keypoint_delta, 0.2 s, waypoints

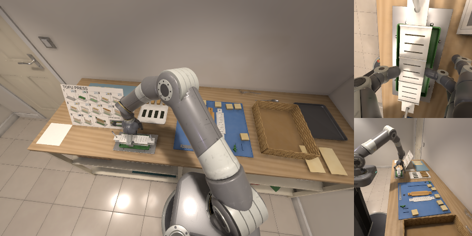R -281 812 408, -8 98 -16, 4 17 99, 50, tips 0 -39 161, 30 95 176, 0 35 164, -30 94 176. Base. Head 10 55. Camera 873, 0 82 57, 100 0 0

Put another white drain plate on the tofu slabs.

R501500500499500496500501505t500498504i500500500m500502505r500500500 B500500500
